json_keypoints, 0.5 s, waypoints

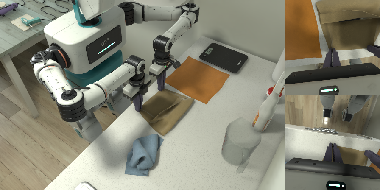R 348 -33 924, 0 1 -100, -3 100 1, 6. L 352 131 924, 0 -1 -100, 3 -100 1, 4. Base. Camera 864 -595 1837, -44 51 -74, 77 64 -3
{"right": {"points": [347.3, -34.8, 1043.7, 348.0, -46.5, 923.5, 347.1, -20.3, 923.8]}, "left": {"points": [352.2, 131.4, 1044.0, 352.7, 118.9, 924.1, 351.9, 142.5, 923.9]}, "base": [0.0, 0.0, 0.000]}

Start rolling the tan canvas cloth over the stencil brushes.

{"right": {"points": [347.1, -32.4, 1040.6, 347.8, -42.8, 920.6, 347.1, -22.0, 920.6]}, "left": {"points": [352.3, 129.0, 1041.9, 352.8, 119.8, 921.8, 352.1, 139.8, 921.9]}, "base": [-0.1, 0.0, 0.000]}
